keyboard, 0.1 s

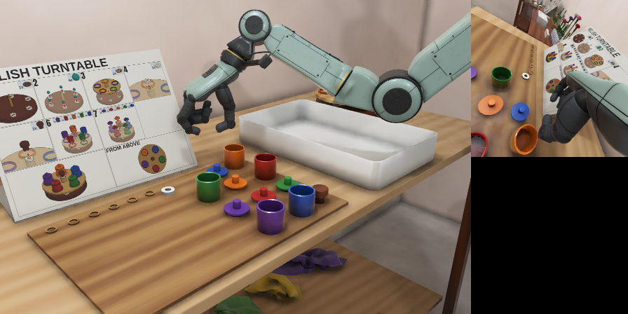R -66 352 994, 1 100 -1, -96 1 -29, 21, tips 22 28 129, 23 83 130, 8 52 90, -13 48 80. Base. Camera 1245, 0 38 92, 100 1 0

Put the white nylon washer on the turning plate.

> a12 f6 s19 x1
